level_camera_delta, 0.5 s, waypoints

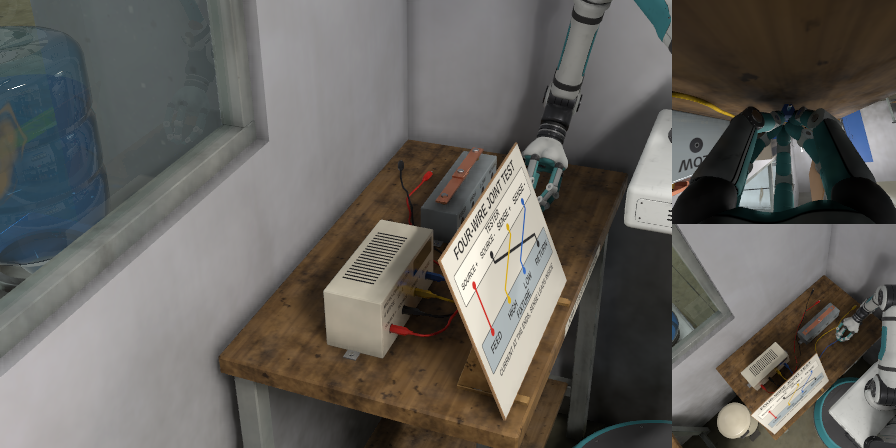R 368 1038 1788, -35 69 -64, 11 -65 -76, 3, tips 0 -11 146, 16 1 147, 6 7 144, -6 7 145, -9 -4 145. Base. Camera 1069, -2 51 86, 100 5 0

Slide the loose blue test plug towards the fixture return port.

R520511534501506500497t500510494i481499490m494493494r507491493l512505493
